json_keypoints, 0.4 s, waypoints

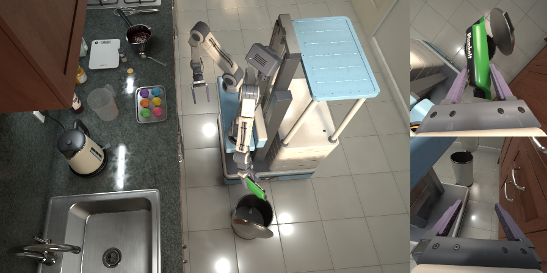R 477 -136 603, -9 82 -57, 99 11 -1, 80. L 270 481 724, -24 24 -94, 70 72 1, 49. Camera 540 938 2225, -3 -45 -89, -100 8 0
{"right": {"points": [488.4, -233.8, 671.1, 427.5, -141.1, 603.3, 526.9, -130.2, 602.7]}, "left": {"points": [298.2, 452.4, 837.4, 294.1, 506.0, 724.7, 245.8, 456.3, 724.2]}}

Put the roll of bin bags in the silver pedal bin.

{"right": {"points": [488.4, -233.8, 671.1, 427.5, -141.1, 603.2, 526.9, -130.1, 602.6]}, "left": {"points": [177.4, 463.2, 728.4, 166.0, 513.0, 615.8, 134.7, 462.5, 612.3]}}
